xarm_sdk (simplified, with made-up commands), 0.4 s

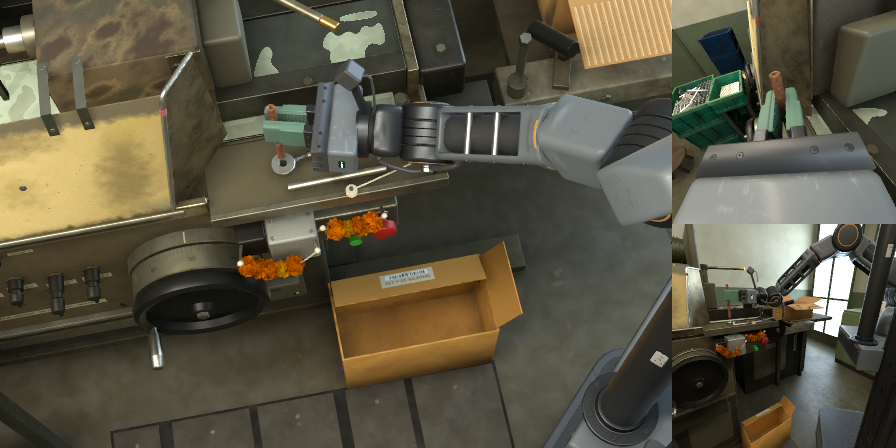R -15 685 990, -50 87 1, 87 50 0, 9. Camera -461 198 2188, 29 27 -92, 57 -82 -6
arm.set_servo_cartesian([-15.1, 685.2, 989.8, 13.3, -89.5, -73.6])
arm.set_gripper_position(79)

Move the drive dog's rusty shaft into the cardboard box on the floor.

arm.set_servo_cartesian([-35.5, 623.3, 1011.3, -37.7, -84.6, -21.4])
arm.set_gripper_position(0)
